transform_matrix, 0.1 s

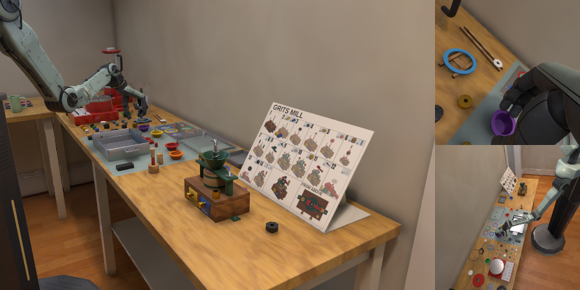R 751 -77 867, -1 0 -100, 81 -58 -1, 40, tips 19 26 149, 31 86 150, 8 86 149, -13 48 80. Base. Camera -873 -936 1327, 91 24 -33, 25 -97 0
matrix: 0.581 0.814 -0.010 0.751 0.814 -0.581 -0.002 -0.077 -0.008 -0.007 -1.000 0.867; gripper: 0.040; thumb: 0.019 0.026 0.149; index: 0.031 0.086 0.150; middle: 0.008 0.086 0.149; ring: -0.013 0.048 0.080
base: 0.000 0.000 0.000

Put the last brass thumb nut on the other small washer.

matrix: 0.567 0.824 -0.002 0.774 0.824 -0.567 0.000 -0.056 -0.001 -0.002 -1.000 0.864; thumb: 0.020 0.027 0.149; ring: -0.013 0.049 0.080
